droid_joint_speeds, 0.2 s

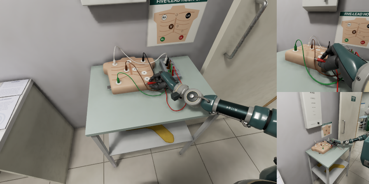R joints 42 69 -69 109 -61 -13 161, 568 -162 54, 45 63 -63, 82 0 58, 2, tips 17 34 125, 16 58 125, 7 44 68, -10 41 60, -21 40 55. Torso joints 612. Base. Head -10 50. Camera 126 -17 529, 63 -11 -77, -17 -99 0

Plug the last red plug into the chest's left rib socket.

[0.12, 0.11, -0.10, 0.13, 0.24, -0.02, -0.17, 1.00, 0.000, 0.026, -0.011, 0.008, -0.029, -0.008, 0.000, 0.000, 0.000, 0.000, 0.003, -0.005, 0.000, 0.000, 0.000, 0.000, 0.000, 0.000, 0.00, 0.00, 0.00]
